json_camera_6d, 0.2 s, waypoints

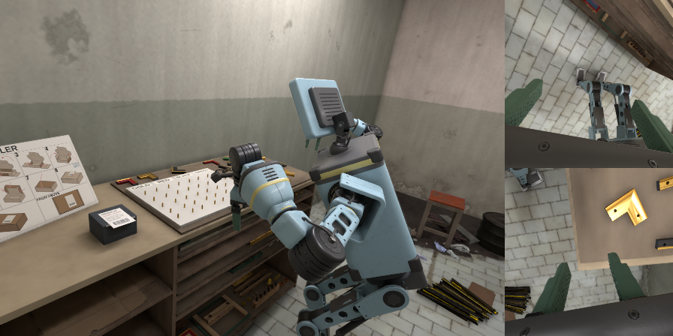R 340 -121 1699, -16 93 34, -83 -31 46, 47. L -26 141 917, -3 83 56, 33 -52 79, 110. Base. Camera 1486, 11 -94 -34
{"right": {"position": [0.340, -0.121, 1.699], "rotation": [-0.530, 0.213, -0.821, -0.833, -0.309, 0.458], "gripper": 0.047}, "left": {"position": [-0.026, 0.141, 0.917], "rotation": [-0.944, -0.207, 0.255, 0.327, -0.523, 0.787], "gripper": 0.110}, "base": [0.000, 0.000, 0.000]}

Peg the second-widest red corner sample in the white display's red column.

{"right": {"position": [0.340, -0.079, 1.736], "rotation": [-0.944, -0.018, -0.331, -0.302, -0.362, 0.882], "gripper": 0.047}, "left": {"position": [-0.025, 0.140, 0.916], "rotation": [-0.946, -0.205, 0.252, 0.324, -0.521, 0.790], "gripper": 0.110}, "base": [0.000, 0.000, 0.000]}
